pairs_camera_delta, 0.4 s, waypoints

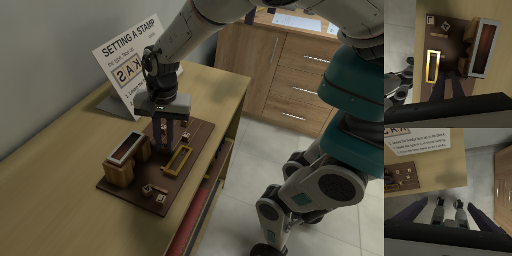R 205 -337 746, -5 73 68, 64 -49 59, 128. L -76 48 689, -5 73 68, -99 -11 5, 18. Base. Camera 545, 5 -73 -68

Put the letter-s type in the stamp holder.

R: position x=+0 y=+0 z=+0 rotation rx=+0.1 ry=-0.1 rz=+0.1 | L: position x=-11 y=-41 z=-57 rotation rx=+0.0 ry=-0.7 rz=-0.6 grip=-5 | base forward=+0 left=+0 turn_left=+0.0
